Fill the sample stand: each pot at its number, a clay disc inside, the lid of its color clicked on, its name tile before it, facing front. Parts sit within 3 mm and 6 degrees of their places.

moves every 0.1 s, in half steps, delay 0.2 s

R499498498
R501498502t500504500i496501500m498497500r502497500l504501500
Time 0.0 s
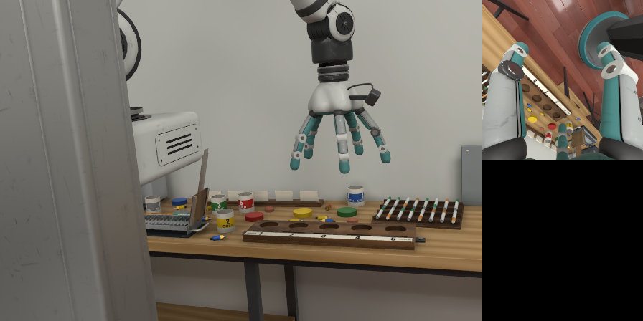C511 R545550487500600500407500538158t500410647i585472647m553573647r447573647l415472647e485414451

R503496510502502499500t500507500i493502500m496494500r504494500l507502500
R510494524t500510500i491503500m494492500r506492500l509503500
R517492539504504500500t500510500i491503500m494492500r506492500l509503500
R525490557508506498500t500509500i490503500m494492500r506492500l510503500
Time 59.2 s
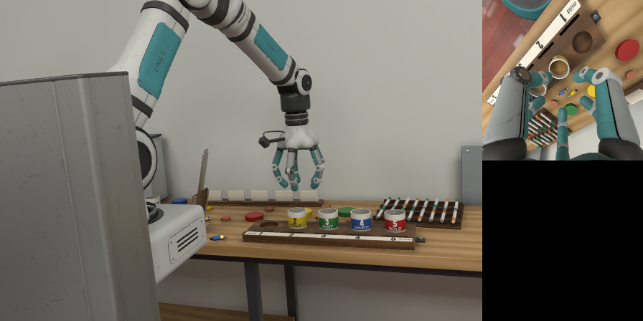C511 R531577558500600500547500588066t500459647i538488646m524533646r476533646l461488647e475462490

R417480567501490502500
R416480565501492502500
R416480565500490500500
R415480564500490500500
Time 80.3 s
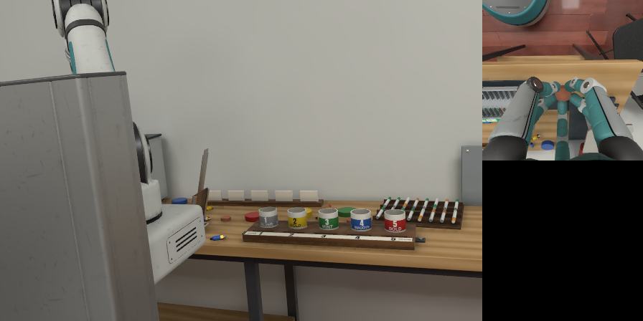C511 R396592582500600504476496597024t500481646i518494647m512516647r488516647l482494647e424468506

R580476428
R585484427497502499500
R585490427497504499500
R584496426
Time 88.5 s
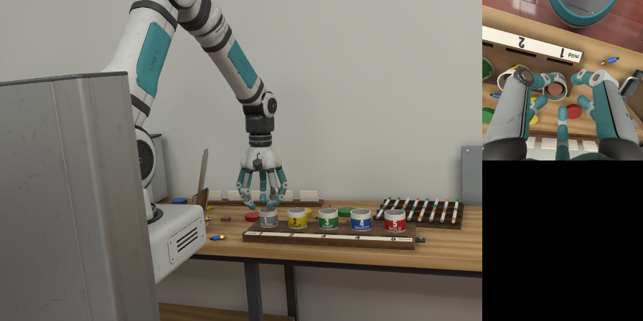C511 R508590558495600499452498588056t500464647i534489646m521529646r479529647l466489647e469461493

R506500499
R503498498501500497500
hold
hold
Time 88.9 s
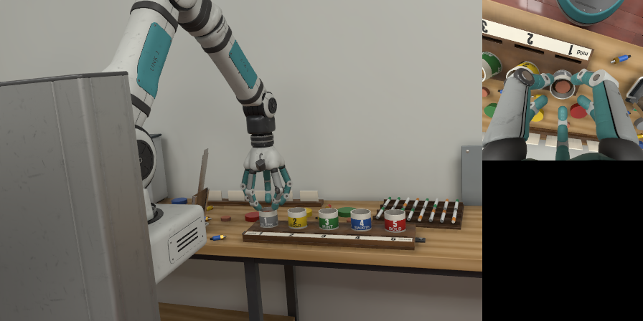C511 R511590559500600500452500588056t500464647i534489646m521529646r479529647l466489646e469462493

hold
R500492500500502500500t500502500i499500500m499499500r501498500l501500500
R500482500500504500500i498501499m499498499r501498499l502500499
R498466501500506500500t500505499i493502498m496494498r504494498l507502498
R495454508500510500500t500502500i498501500m499499500r501498500l502501500
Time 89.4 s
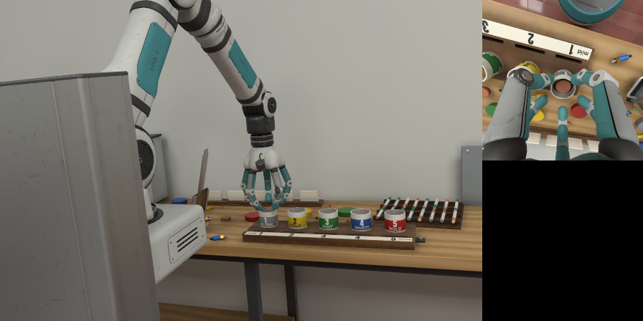C511 R511590559500600500452500588056t500464647i534489646m521529646r479529647l466489646e469461493

R487444522501514502500t500503500i498501500m499498500r502497500l502501500
R481444535501516502500t500499500i502499501m501501501r499501501l498499501
R473452552500518500500m501501501l499500501
R466464563500520500500
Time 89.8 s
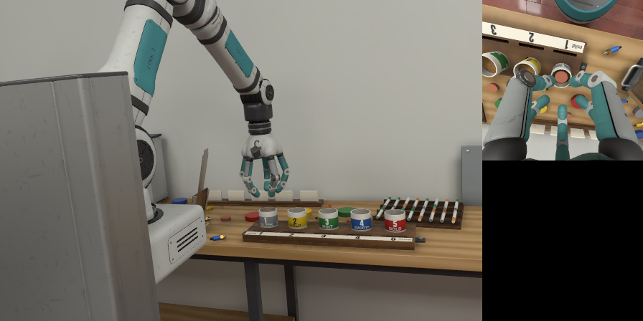C511 R509581562500600500459500591048t500468646i530490646m519526646r481526646l469490646e466459490

R460478576500524500500
R453490585500528500500
R449498590500530500500
R448502588501530502500
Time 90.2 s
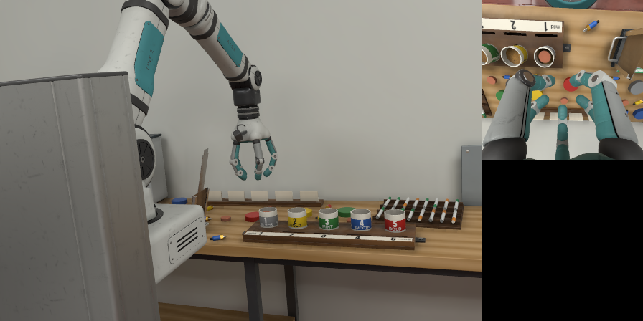C511 R502573575500600500473500596050t500467646i531490646m519527647r481526646l468490647e464461495

R443502584503532501500
R437502581503532501500
R431502575500532500500
R429504571500532500500
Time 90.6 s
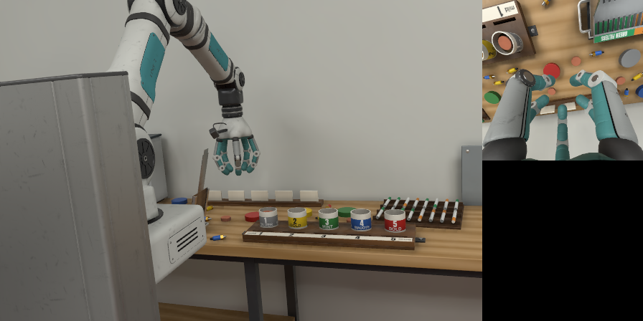C511 R491573595500600500496500600050t500467646i531490646m519527647r480526646l468490647e462468507

R424504567503530501500
R421506562503530501500
R425514557501528502500
R431526552501526502500
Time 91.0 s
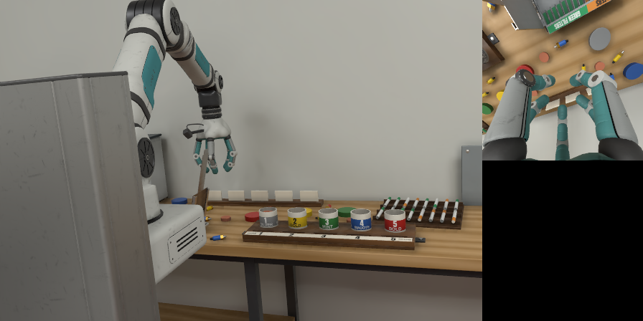C511 R475574611500600500520500598050t500467646i531490646m519527647r480526646l468490647e456477517

R442538543501524502500
R452548536502522499500
R465560526502520499500
R474566518503518501500
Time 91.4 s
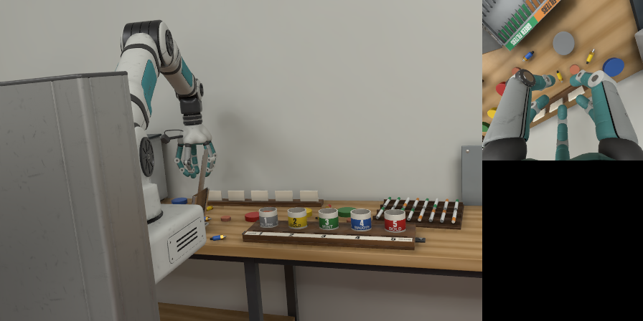C511 R460580623500600499539501592050t500467646i531490646m519527647r480526646l468490647e451487526

R485560509501514502500
R495548503501510502500
R500534500502508499500
R501520497
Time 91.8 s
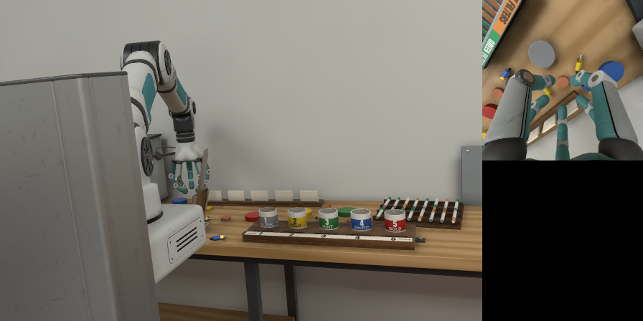C511 R453593628500600499551500586050t500467646i531490646m519527647r480526646l468490647e448497532

R498510497500502500500
R501504497
hold
hold
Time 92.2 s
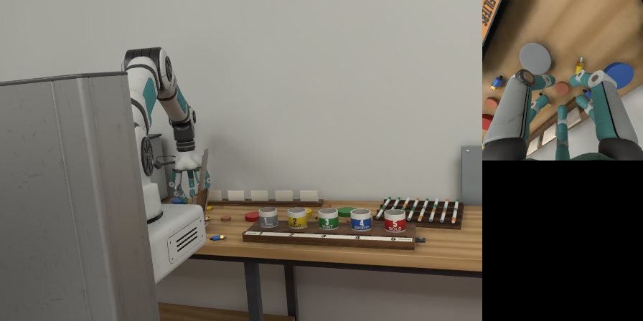C511 R453599628501600500555500584050t500467646i531490646m519527647r480526646l468490647e448500533

hold
hold
hold
R501496497
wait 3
R506502499t500502500i498501500m498497500r502498500l504501500
R512510500501500502500t500504500i496501500m497496500r503497500l505501500
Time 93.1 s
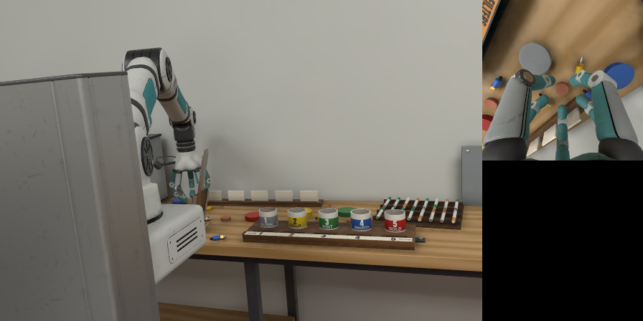C511 R453599629500600500555500584050t500467646i531490646m519527647r480526646l468490647e448500533

R514524501r503497500
R514532501t500499500i500501500m499499499r500499500l501500499
R509530499t500503499i495502498m496495498r503495498l506502498
R503520498t500501500i499500500m500499500r500499500l501500500
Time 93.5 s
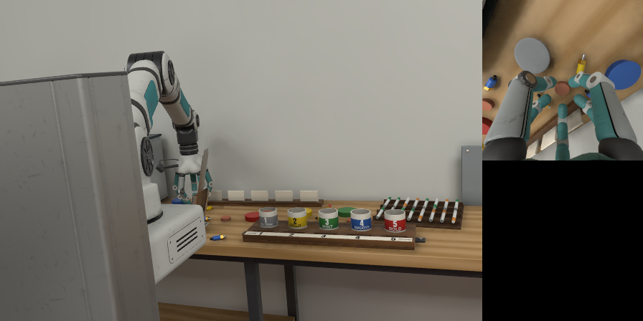C511 R455603629500600500555500584043t500470646i528491646m517523647r483524646l472491647e449502534

Rt500501500i499500500m500499500r501499500l501500500
R501500497t500503499i495502498m497496498r504496498l505502498
Rt500507498i490504496m493491496r507491496l510504496
Rt500501501i500500501m499499501r501499501l501500501
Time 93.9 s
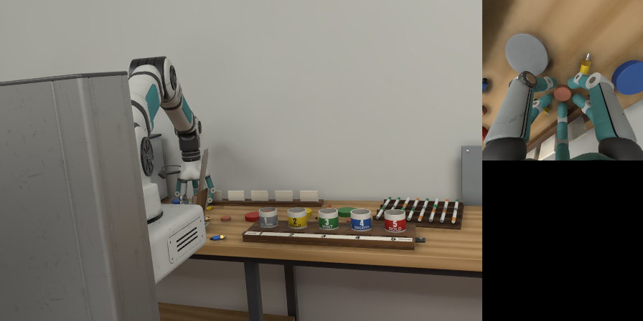C511 R456607629500600500555500584039t500471646i527491646m516521646r484522646l475492646e449505535

R501498497t500502501i500500502m500500502r500500502l501500502
Rt500504502i506498503m503505503r501498503l495498503
Rt500509501m502503501r501498501l496499501
Rt500505500r502496500
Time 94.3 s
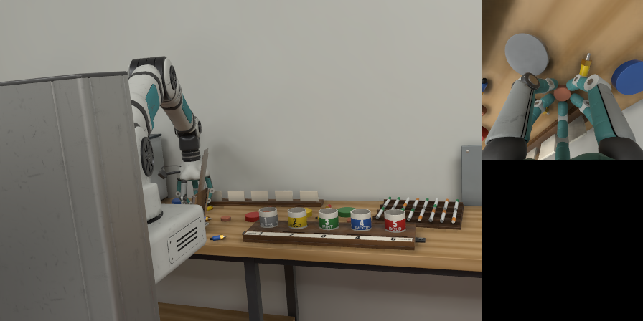C511 R456607629500600500555500584031t500475646i523493646m513518646r487518646l479493646e449505535

Rt500501500i499500500m500499500r502497500l501500500
Rt500503498i494502498m496495498r504494497l507502498
Rt500507496i489503495m493491495r507491494l512504495
Rt500510495i487504494m492489494r508489492l513504494
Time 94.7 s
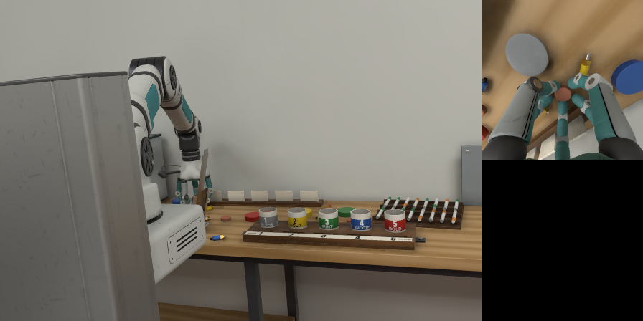C511 R456607629500600500555500584028t500479647i526492647m514520647r488516647l476492647e449505535

Rt500508496i493502497m495493496r506491494l508503496
Rl506502497
Rr506491494
Rt500508496i493502497m495493496r506490494
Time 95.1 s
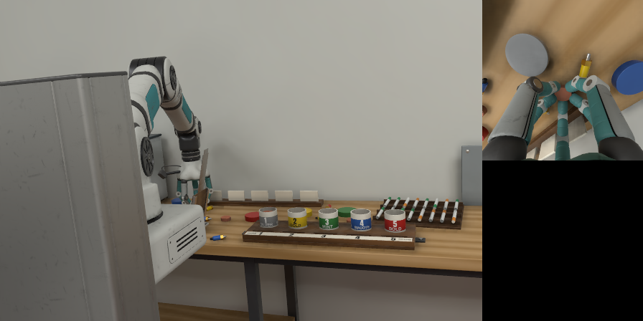C511 R456607629500600500555500584023t500480646i520493644m512516645r489515646l482494644e449505535

hold
Rl507502497
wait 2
R501490497
R501480497
R502462496500498500500
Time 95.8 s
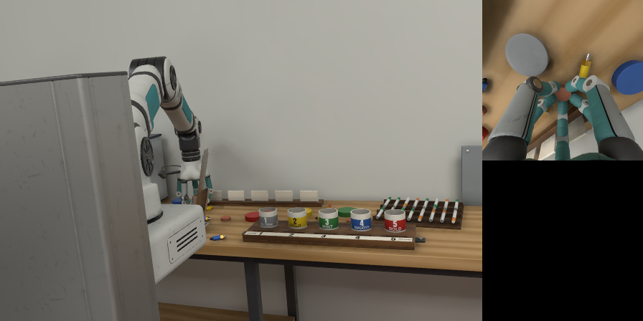C511 R456607629500600500555500584023t500480646i520493644m512516645r489515646l483494645e450505535

R505446492500496500500
R511430487500494500500
R516420481500492500500
R524420474500490500500
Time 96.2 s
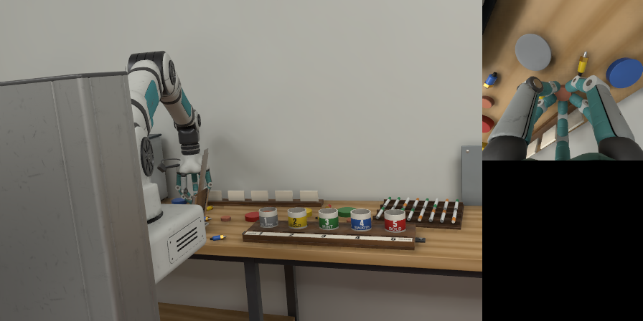C511 R456600629500600500554500584023t500480646i520493645m512516645r489515646l483494645e450501534

R532430464500490500500t500509495l507502496
R543440455500488500500
R552448447500488500500
R559458436500488500500
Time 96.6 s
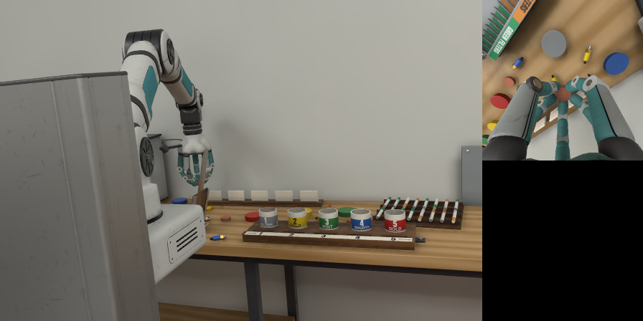C511 R461584624500600500548500588023t500480646i520493645m512516645r489515646l483494645e451489527

R566466427500486500500
R573476423500484500500
R575486419498482501500
R577492418497482499500
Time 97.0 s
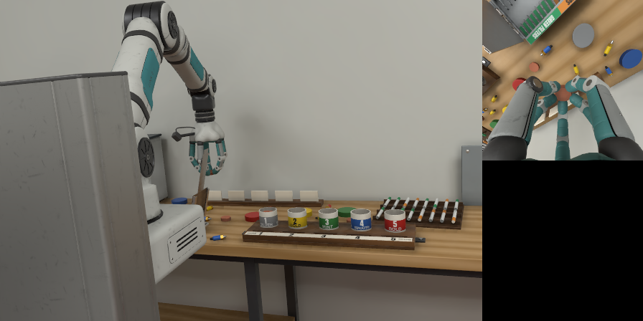C511 R473575611500600501539499592023t500480646i520493645m512516645r489515646l483494644e456476516

R578494417499484498500
R578494417500484500500
R577494418500482500500
R577494418499482498500r505490494
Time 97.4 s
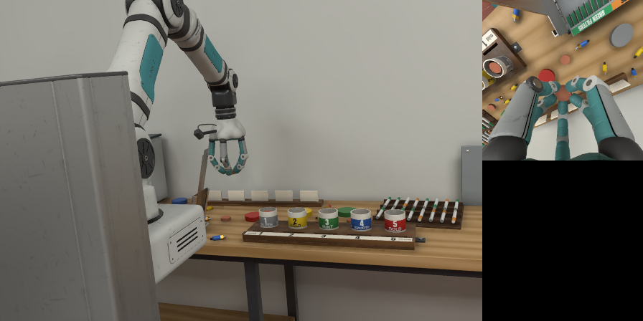C511 R490574594500600501526499596023t500480646i520493645m512516645r489515646l483494644e461467505

R577496418499484498500
R577500418500484500500
R575506419500484500500
R573514423499486498500
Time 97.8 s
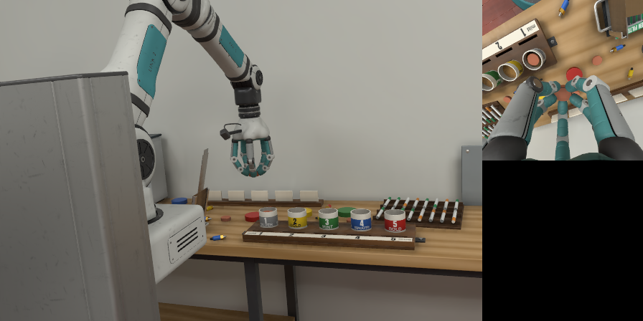C511 R506573576500600501514499599023t500480646i520493645m512516645r489515646l483494644e466462496

R568522428499488498500
R558536437497488499500
R544544450500490500500
R529550466500492500500
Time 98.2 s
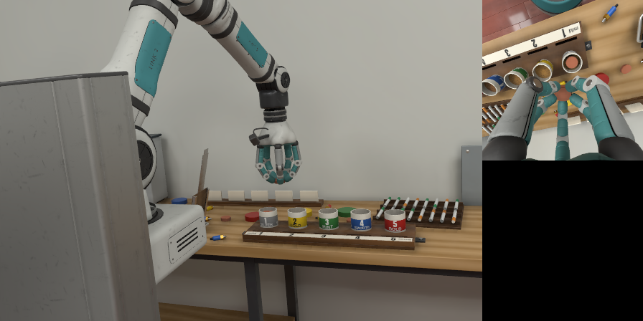C511 R522576560500600501503499600023t500480646i520493644m512516645r489515646l483494644e471460489

R518548480499494498500
R508540490
R502526496
R499512498
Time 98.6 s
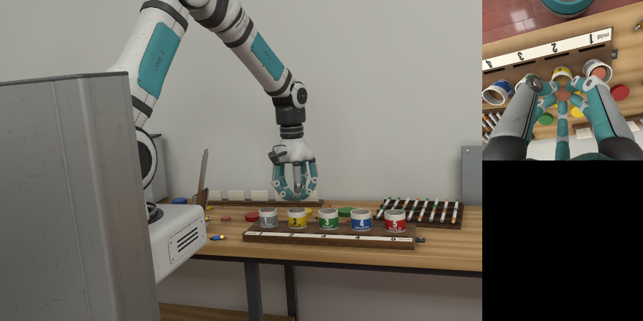C511 R529587552499600500496500600023t500480646i520493644m512516645r489515646l483494644e476463490

R499504498
hold
hold
R499498498
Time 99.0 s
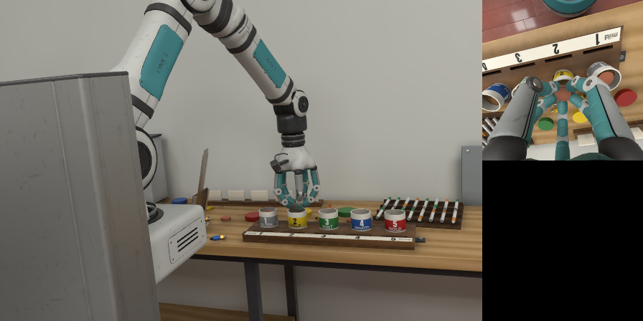C511 R530591552500600500496500600023t500480646i520493644m512516645r489515646l483494644e478464492

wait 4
R499500498
hold
hold
R499498498i492502496r504490495
hold
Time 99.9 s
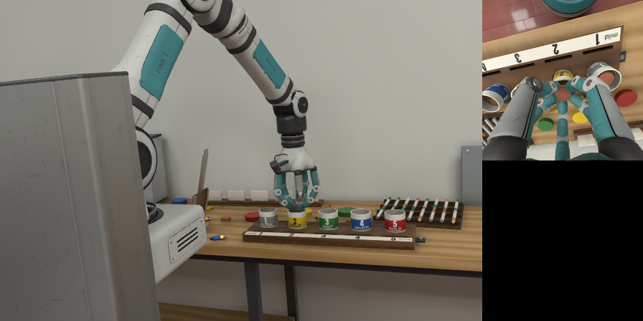C511 R530591552500600500496500600023t500480646i520493644m512516645r489515646l483494644e478464492

hold
R499502498500498500500
R499504498
R499504498
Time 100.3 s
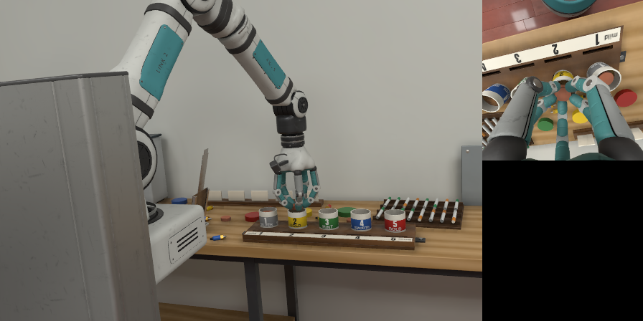C511 R529591552500600500496500600023t500480646i520494644m512516645r489515646l482494644e478464492

R499502498
R499502498
Rt500505498i496501498m498497498r503495497l504501498
Rt500500501i499500500m500499500r500499500l501500500
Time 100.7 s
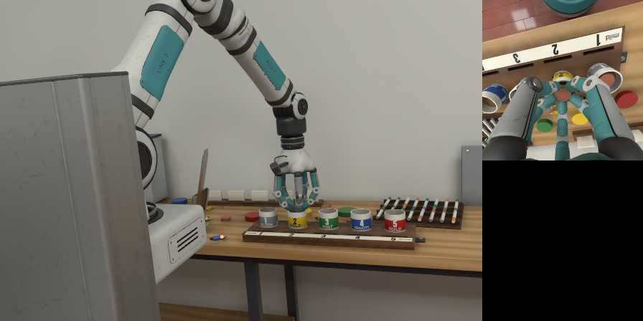C511 R529592552500600500495500600023t500480646i520494644m512516645r489515646l482494644e478464492

Rt500499500i501500500m500501500r500501500l499500500
Rm501501500
Rt500499499i501500499r499500499l499500499
Rt500498500i501499500m501501500r499501500l499499500
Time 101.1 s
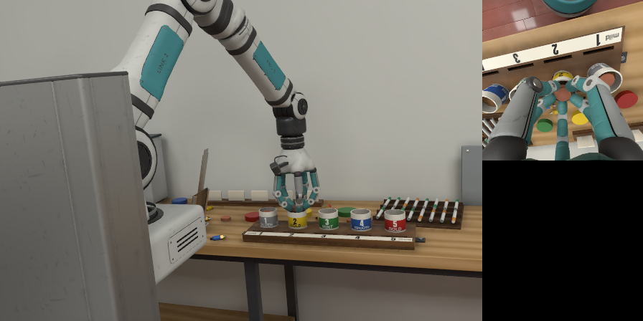C511 R529592552500600500495500600026t500479647i521493645m512518645r488516647l481494645e478465492

Rt500495500i504498500m502502500r497503500l496498500
Ri503499500l497499500
Rt500495501i501500500m501501500r498502500l499500500
R501498497t500499500i499500500
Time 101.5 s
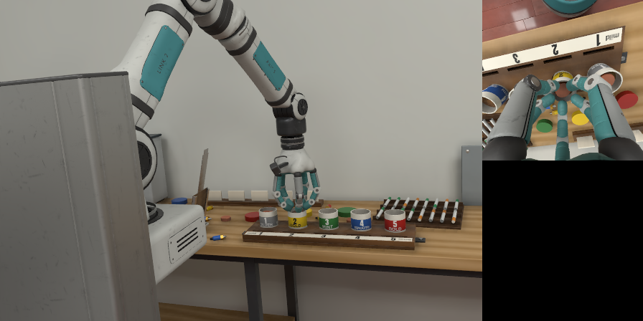C511 R529592552500600500495500600030t500476646i523492644m514519645r487518646l479493645e478465492

R501494497t500496500i503499501m502503500r495506500l496499501
R501488497t500495500i506498501m504505501r494508500l493498501
R499486498i506498502m504505501r496506501l493498502
R499488498t500497500l495498501
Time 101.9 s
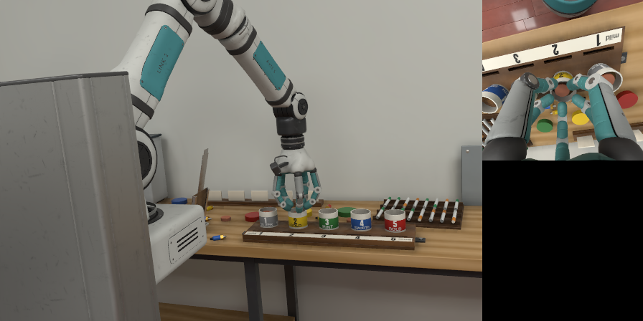C511 R529592552500600500495500600038t500472646i525492645m515521645r484521646l477492645e478464492

R499492498m502502501l497499501
hold
Ri501500500
Rl499500500
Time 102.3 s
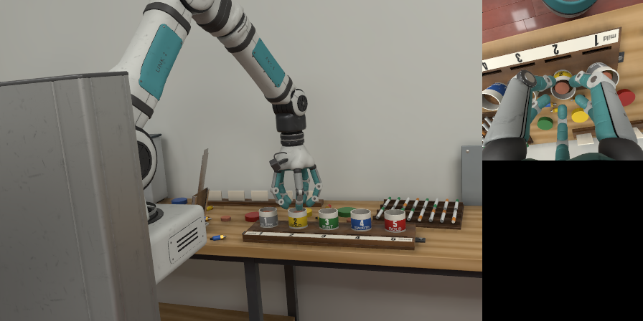C511 R529590552500600500495500600048t500468646i530490646m519525647r481526647l470490646e477464491

hold
R501498506505502501500t500496500i504499500m502503500r498503500l496499500
R503496524513506502500m502504500l496499500
R503498536516508500500m502503500
R501502537519508500500i502499500
R501506528516508500500
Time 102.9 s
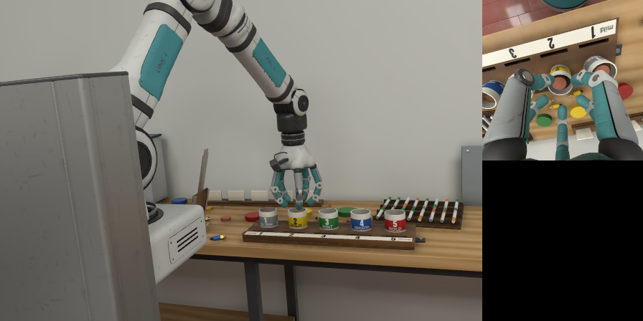C511 R530589555499600506498494600054t500465646i533490646m520528647r479528647l467489646e477464491

R502508511
R501508502
R499508498
R499508498
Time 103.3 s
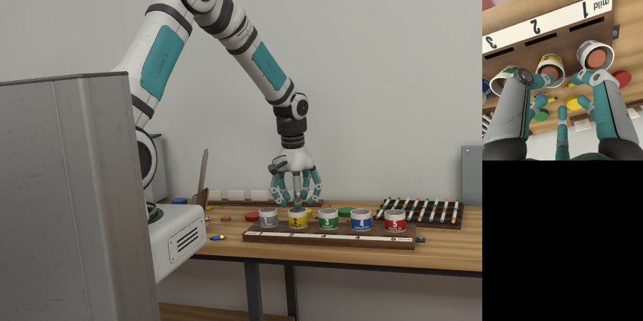C511 R530591561500599514502486599056t500464646i534489646m521529647r479529647l466489647e478464492

hold
R499502498
R496502498t500499501
R495502499
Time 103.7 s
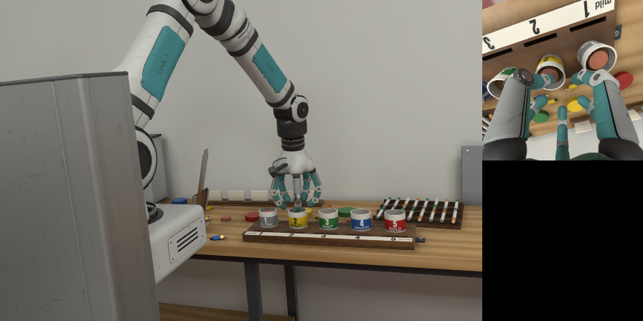C511 R530592561500599514502486599055t500465646i534489646m521529647r479529647l466489647e479465493

R495502499
R496500498
R496498498t500497501
R497494499
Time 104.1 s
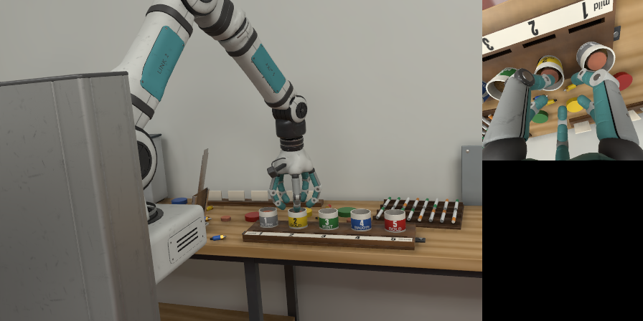C511 R529592561500599514502486599055t500466646i534489646m521529647r479529647l466489647e478465493

R499486498t500497501
R501482490497500499500t500499501
R502484476491500501500t500501500
R502492468487500501500
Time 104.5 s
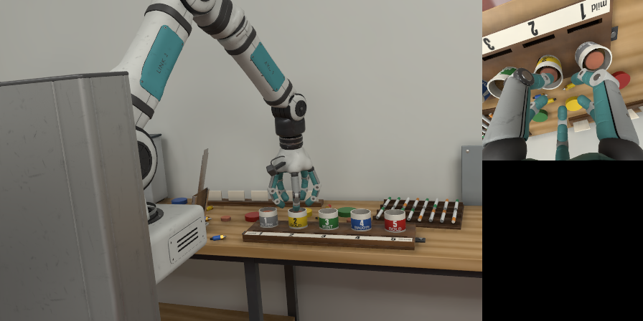C511 R529591561500599514502486599056t500463647i534489646m521529647r479529647l466489647e478464492

R502498468484500500500
R501502474486500499500
R500502481491500501500
R499500487496500500500
